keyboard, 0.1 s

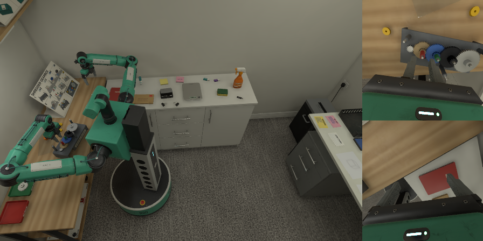R -750 1192 1361, -1 100 0, 28 0 96, 110. L -855 1249 814, -2 100 0, 19 0 98, 30. Base. Camera 1406, 0 79 61, 100 0 0

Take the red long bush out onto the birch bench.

-
